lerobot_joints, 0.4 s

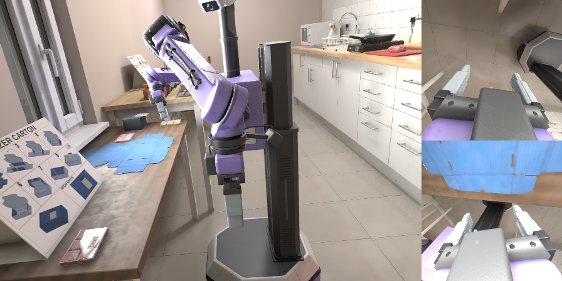R joints 107 71 87 120 -20 -109 80, 380 -202 128, -22 36 -91, 8 -92 -38, 94. L joints 147 12 -99 116 60 -76 -99, 78 613 134, 0 0 -100, 0 -100 0, 94. Torso joints 536. Base. Camera 65 1115 453, 8 -94 -33, -99 -4 -12
{"right_j1.pos": 106.8, "right_j2.pos": 70.7, "right_j3.pos": 86.5, "right_j4.pos": 119.8, "right_j5.pos": -20.4, "right_j6.pos": -109.1, "right_j7.pos": 79.5, "right_grip.pos": 100, "left_j1.pos": 147.1, "left_j2.pos": 11.7, "left_j3.pos": -99.1, "left_j4.pos": 115.9, "left_j5.pos": 59.9, "left_j6.pos": -75.8, "left_j7.pos": -98.6, "left_grip.pos": 100, "t1.pos": 535.7, "forward.pos": 0.0, "left.pos": 0.0, "turn_left.pos": 0.0}

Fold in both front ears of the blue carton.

{"right_j1.pos": 107.9, "right_j2.pos": 74.6, "right_j3.pos": 86.5, "right_j4.pos": 122.0, "right_j5.pos": -34.0, "right_j6.pos": -121.4, "right_j7.pos": 88.8, "right_grip.pos": 100, "left_j1.pos": 147.2, "left_j2.pos": 11.6, "left_j3.pos": -99.1, "left_j4.pos": 115.9, "left_j5.pos": 59.9, "left_j6.pos": -75.9, "left_j7.pos": -98.6, "left_grip.pos": 100, "t1.pos": 534.9, "forward.pos": 0.0, "left.pos": 0.0, "turn_left.pos": 0.0}
